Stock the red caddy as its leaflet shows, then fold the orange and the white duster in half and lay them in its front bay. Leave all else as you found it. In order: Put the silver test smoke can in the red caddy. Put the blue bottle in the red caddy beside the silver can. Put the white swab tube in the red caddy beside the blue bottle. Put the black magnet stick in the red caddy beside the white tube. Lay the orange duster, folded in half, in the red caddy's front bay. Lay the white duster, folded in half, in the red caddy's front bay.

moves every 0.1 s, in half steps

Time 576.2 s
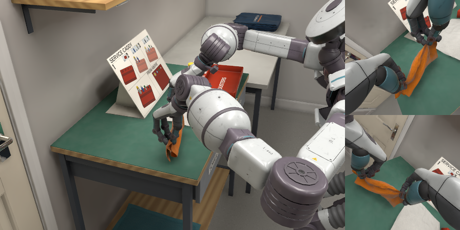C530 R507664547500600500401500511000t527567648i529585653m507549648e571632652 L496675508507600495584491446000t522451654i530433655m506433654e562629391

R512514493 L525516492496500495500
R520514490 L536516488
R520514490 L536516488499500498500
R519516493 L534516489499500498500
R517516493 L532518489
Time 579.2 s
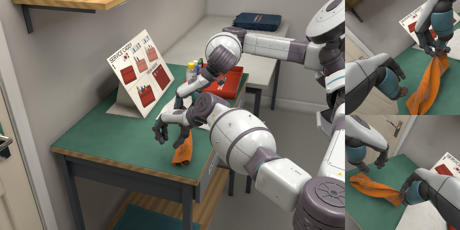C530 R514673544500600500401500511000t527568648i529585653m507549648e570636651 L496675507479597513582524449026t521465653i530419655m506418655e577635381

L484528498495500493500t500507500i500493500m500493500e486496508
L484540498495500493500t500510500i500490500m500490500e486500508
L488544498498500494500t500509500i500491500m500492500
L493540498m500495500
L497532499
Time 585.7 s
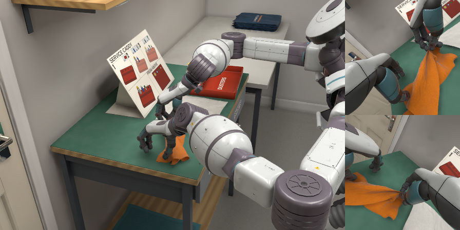C530 R496682550500600500401500515000t527568648i529585653m507549648e570642651 L483689510484598510583519448051t522478653i530407655m506407655e566636388

R496500501 L487502505
R491500504 L473502508
R486500503 L464502512t499499501e477492518
R484502504 L460502514
R486502503 L460504514
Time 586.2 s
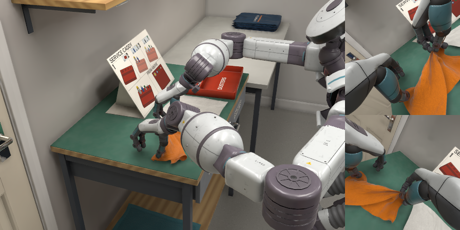C530 R493682551500600500401500515000t527568648i529585653m507549648e570642650 L476688513484598510583518448052t521479654i530407655m506407655e562635391

R487502505 L459504512t500498500
R485500506 L458504512t500496499
R484500504 L458504512
R484500504e497492497 L458504514t500496499
R486500503 L460502514e477496522
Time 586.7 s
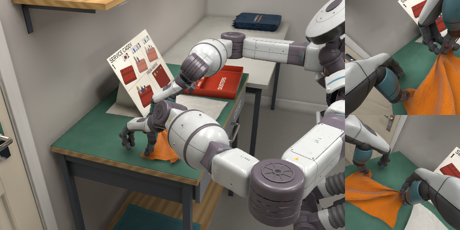C530 R489682552500600500401500516000t527568648i529585653m507549648e569642650 L466689517485598510583518448050t522477653i530407655m506407655e555635397

R487500505 L460502514t499498500
R487500505 L458502512
R485502506 L459502512t500501500
R484500504 L459504512
R484500504 L460504514
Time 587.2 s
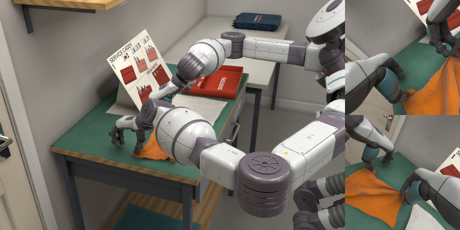C530 R486682553500600500401500516000t527568648i529585653m507549648e569641649 L457689519485598510583518448051t522479653i530407655m506407655e549634403

R486500503 L458504514
R485502506 L458504512t499496500e478496526
R485502506 L458504514t499496500
R485502506 L458504512t499496500
R486502503 L460504514t500496500
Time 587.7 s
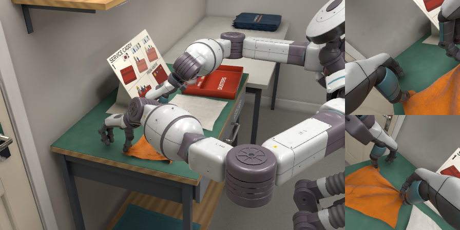C530 R482682554500600500401500515000t527568648i529585653m507549648e569642649 L445689523485598510583518448051t521478653i530407655m506407655e543634410

R488500503 L467498509
R490500502 L475488508
R494500502 L488466503
L504448499500500500500t499500500e503478497
L530450490497498497500t500502500e513472484
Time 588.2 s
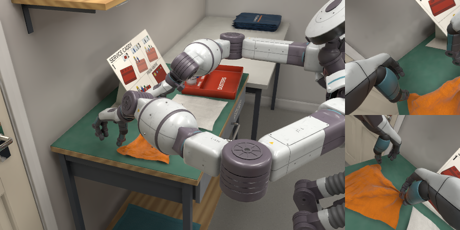C530 R481682555500600500401500516000t527568648i529585653m507549648e568642648 L442682524485598509583518448048t521475653i530407655m506407655e541632413

L553464481493498492500
L567476474492498490500
L573484471493498488500
L574488471492498486500e527488470
L571488474490498487500e526482473
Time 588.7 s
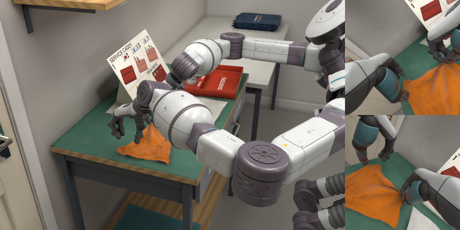C530 R481682554500600500401500515000t527568648i529585653m507549648e568642648 L458677518492600503586508449050t521477653i530407655m506407655e548628405

L558490479491498488500
L543494483494498491500
L522500491
L507500497
L500500500499500498500
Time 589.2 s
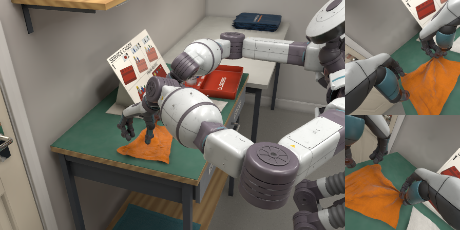C530 R481682555500600500401500516000t527568648i529585653m507549648e569642648 L468675514498600499586502450050t521477653i530407655m506407655e551627402

hold
L498502501t500502500i500499500m500499500
L495514504t500503500i500497500m500497500
L492528507t500503500
L491544510500498500500
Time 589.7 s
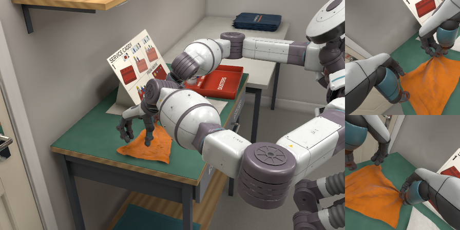C530 R481682555500600500401500515000t527568648i529585653m507549648e569642648 L467679515498600499587501450055t521479653i530404655m506404655e550627403

L490554513500494500500
L494552511500492500500
L498544507500490500500e491506510
L501530504
L503520501500496500500
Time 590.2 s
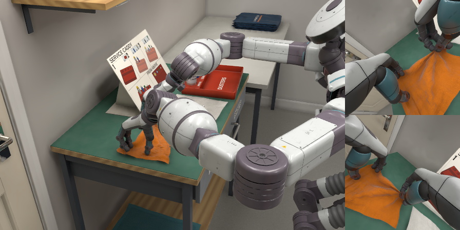C530 R481682555500600500401500515000t527568648i529585653m507549648e569641648 L466690517498600499589501455055t521480653i530404655m506404655e548630405

L500512500
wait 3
L500506500
L500504500
hold
hold
L499504498500500500500t500495500i500504500m500503500
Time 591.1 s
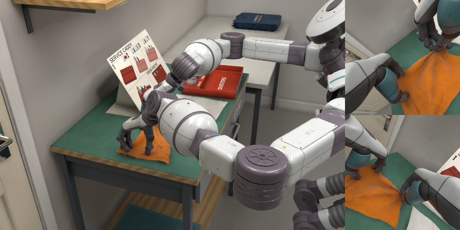C530 R481682555500600500401500515000t527568648i529585653m507549648e569642648 L466690517498600499590501456055t521480653i530404655m506404654e548631405

L499504498501500502500t500494500i500505500m500505500
Li500505500m500505500
L500504500t500495500i500505500m500505500
Lt500495500i500505500m500505500
Lt500495500i500505500m500505500
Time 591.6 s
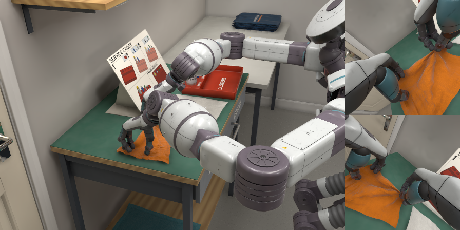C530 R481682555500600500401500515000t527568648i529585653m507549648e569642648 L466690517497600500590502456045t521477654i530411655m506411654e548631404

Lt501498500i500505500m500505500
Li500505500m500505500
Li500505500m500505500
Li500505500m500505500
Li500505500m500505500
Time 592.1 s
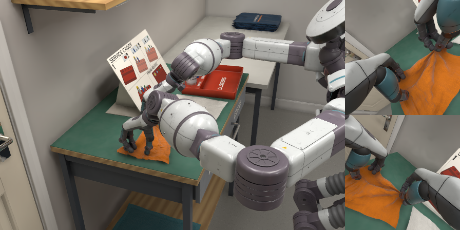C530 R481682555500600500401500515000t527568648i529585653m507549648e569642648 L466690517498600500590502456036t521477654i530419655m506420655e548631405

Li500506500m500505500
Li500506500m500505500
Li500506500m500505500
Li500506500m500505500
Li500506500m500505500
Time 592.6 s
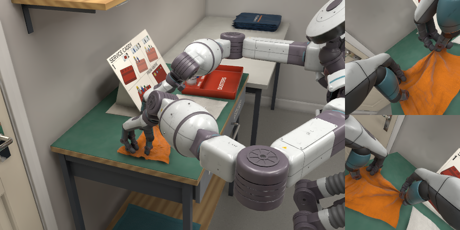C530 R481682555500600500401500515000t527568648i529585653m507549648e569642648 L466690517498600500590502456028t521477654i530428655m506428655e548631405

Li500506500m500505500
Li500507500m500505500
Li500507500m500505500
Li500507499m500506500
Lm500506500
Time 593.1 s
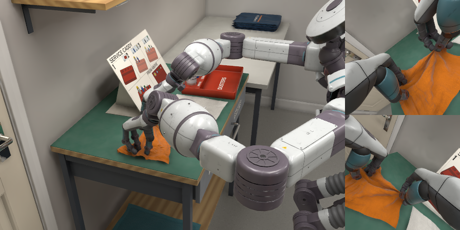C530 R481682555500600500401500515000t527568648i529585653m507549648e569642648 L466690517498600500590502456019t521477654i530438655m506436655e548631405

L500502500t500491499i500504499m500501499
Lt502476496i499511496m500504497
L497500499t503462490i498520491m501508495
Lt504461486i498521489m501512494
hold
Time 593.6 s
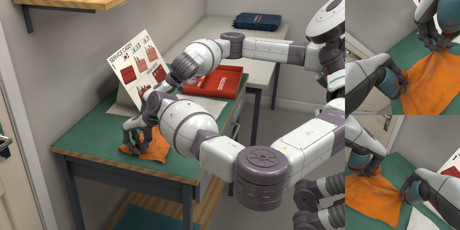C530 R481682555500600500401500515000t527568648i529585653m507549648e569642648 L466690517497600500590502456000t520459651i530445652m506444651e548631404

Lt506469487m501507497
Lt507468488m501508497
Lt507469487
L500502500500500500500t508468487i498518490m499510495
Lt508468487
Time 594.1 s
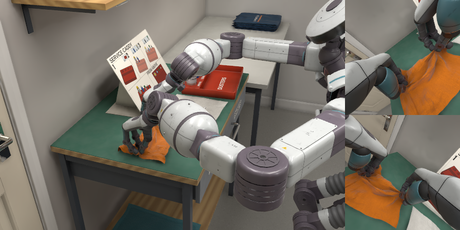C530 R481682554500600500401500515000t527568648i529585653m507549648e569642648 L466690517497600500590502456000t517457651i530446652m506443653e548631404

hold
hold
L501490497500504500500
L500480496499506498500
L500470494501508497500
L502468493500508496500
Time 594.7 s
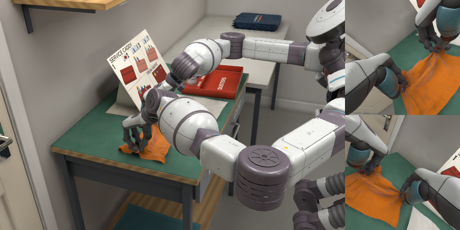C530 R481682555500600500401500515000t527568648i529585653m507549648e569642648 L466687516498600500588501453000t517456651i530445652m507442653e549630404

L502470493
L502474495499504498500
L500484496
hold
hold
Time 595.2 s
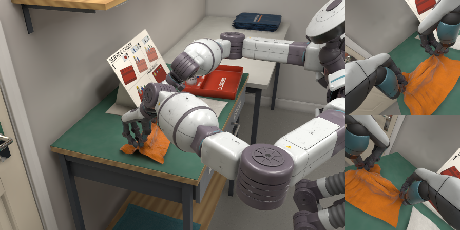C530 R481682554500600500401500515000t527568648i529585653m507549648e569642648 L466681515500600500587500450000t517456651i530446652m507442653e549629403

L500500500
hold
L500498500
R501490502 L500490500
R500478500 L502480499
R500464500500498500500 L504468499e502482499
R503454501 L506460498
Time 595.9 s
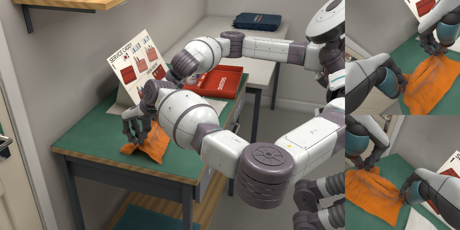C530 R481678554500600500401500515000t527568648i529585653m507549648e568640648 L467678515500600500587500450000t517456651i530446652m507442653e550627403

R505446502500498500500e501466502 L508450499
R509442501501498502500e501462502 L511446500501500502500
R511442500501498502500e504464505 L513442499
R513442501501498502500 L516442498501500502500
R513440501501498504500 L515440500501500504500
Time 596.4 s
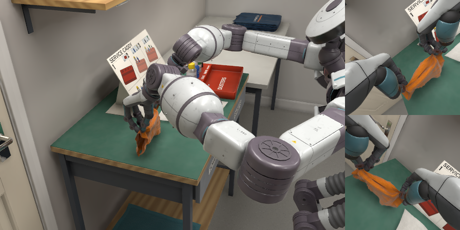C530 R483664555498600500401498513000t527568648i529585653m507549648e569631649 L469663515498600501587502450000t517456651i530446652m507442653e551623402

R513448501 L515448500
R509458501 L511458500501500502500
R507470502500500500500 L508472499
L504488499
hold
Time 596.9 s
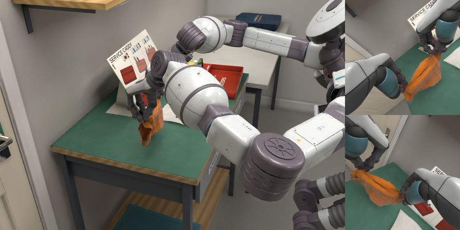C530 R485654555497600501401497512000t527568648i529585653m507549648e569627649 L472654515497600501587504451000t517456651i530446652m507442653e552621402

R500500500500500500500
hold
hold
hold
hold
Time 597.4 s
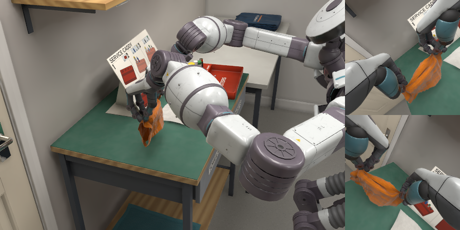C530 R485654555497600501401497512000t527568648i529585653m507549648e569627649 L472654515497600501587503451000t517456651i530446652m507442653e552621402

hold
hold
hold
L500498500
hold
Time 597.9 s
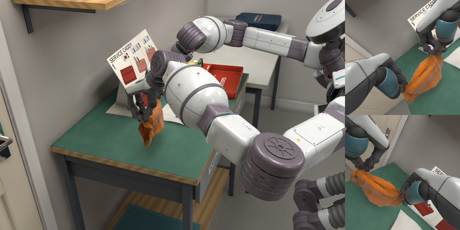C530 R485654555497600501401497512000t527568648i529585653m507549648e569627649 L472654515497600501587503450000t517456651i530446652m507442653e552621402

hold
hold
hold
hold
hold
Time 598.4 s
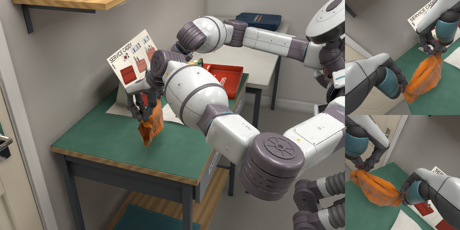C530 R485654555497600501401497512000t527568648i529585653m507549648e569627649 L472654515497600501587503450000t517456651i530446652m507442653e552621402

hold
hold
hold
hold
hold
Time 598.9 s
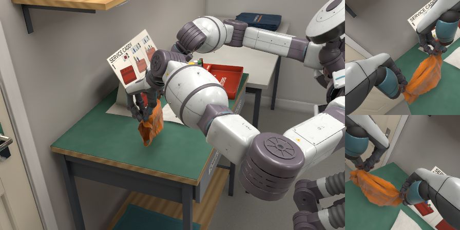C530 R485654555497600501401497512000t527568648i529585653m507549648e569627649 L472654515497600501587503450000t517456651i530446652m507442653e552621402

hold
R504500511 L506500509
R511498522 L510498520
R518496536499500503500e522496534 L518496534501500502500e489488511
R525494548 L525494546
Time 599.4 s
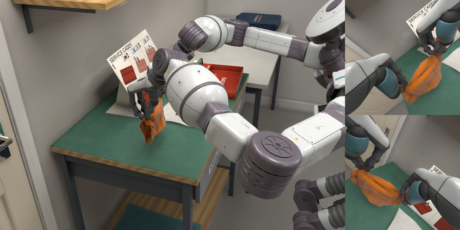C530 R487654558496600500401496512000t527568648i529585653m507549648e572627653 L474654519496600502587504450000t517456651i530446652m507442653e551620403

R533492562501502502500 L534490560501500502500
R538490573501502502500 L539490571501500504500
R541490581501500504500e557502568 L542492578e469480540
R544490584e564500569 L543492582501500502500e468476545
R546488583501502502500e567500566 L545488581501500504500e469478551
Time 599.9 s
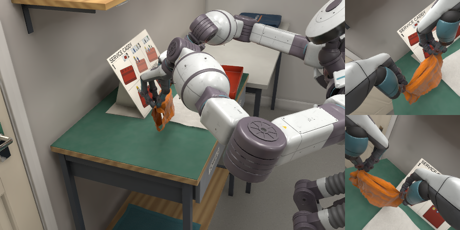C530 R497651577493600501401493512000t527568648i529585653m507549648e585628669 L484651537494600503587506451000t517456651i530446652m507442653e544615413

R546490583501502502500e568504563 L545488581e467480552
R543490582501502502500e572506562 L542490580503500503500e468478556
R544490584501500502500e575506559 L543490582e468476560
R544492584501500502500e579506557 L545492581501500502500e467476565
R544494584501502502500e582508554 L545494581501500504500e469480568
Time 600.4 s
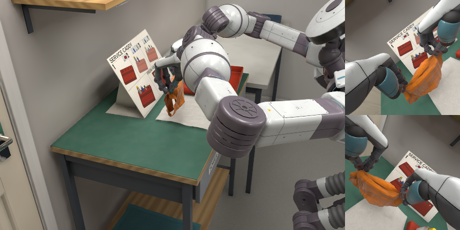C530 R507649596491600501401490513000t527568648i529585653m507549648e605629685 L494649556492600504587509451000t517456651i530446652m507442653e535609428

R544494584501502502500e584508550 L545494581501500504500e470480572
R545496581501500502500e587508547 L543496582501500504500e472478576
R543498582501500502500e590510544 L543498582e474478577
R544500584499502503500e593510540 L545500581501500502500e476480581
R544500584499502503500e596510537 L545500581501500504500e479482582
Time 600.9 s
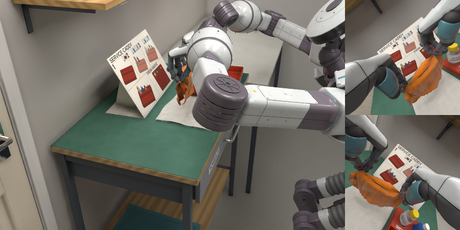C530 R519648617488599502402488513000t527568648i529585653m507549648e628632697 L506648578489599505587512451000t517456651i530446652m507442653e528604448

R546502583501502504500e599510532 L545502581501500504500e481484583
R546504583e599508527 L543504582501500504500e484484584
R545504581501500502500e599508523 L543504582501500504500e488484589
R544504584499500503500e600508519 L545506581501500504500e490486590
R544504584500502504500e600506514 L545504581e493488591
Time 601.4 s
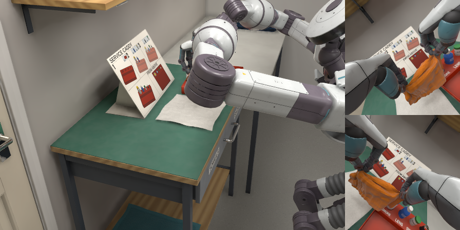C530 R532649641485599502402485514000t527568648i529585653m507549648e654634704 L519649602486599507586515452000t517456651i530446652m507442653e524600471

R544504584e601502510 L543504582503500503500e497488591
R543506582501500502500 L543504582e502488592
R543506582501500504500 L545506581501500504500e504492593
R543504582 L545504581501500504500e507492590
R544504579499502503500 L544504579501500504500e511492588
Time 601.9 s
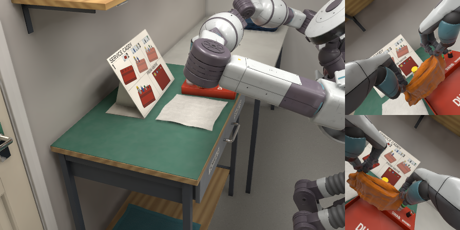C530 R543650663482598503403482515000t527568648i529585653m507549648e679635704 L530650623484598508586518452000t517456651i530446652m507442653e525597495

R541504576499502503500 L540504574501500504500e514494585
R537504567501500504500 L535504566503500503500e513498572
R528502555 L530504553e512500558
R520502539 L519502538e510500541
R512502525 L511502523501500502500
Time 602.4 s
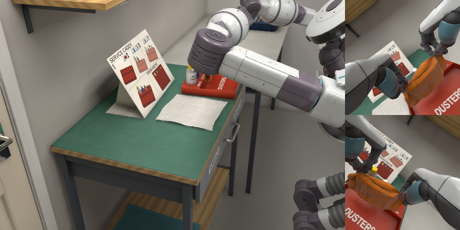C530 R552651679479598503403479515000t527568648i529585653m507549648e695634702 L539651639482598509586520453000t517456651i530446652m507442653e528596513

R507502512500502500500 L504500511
hold
L502500499
hold
hold
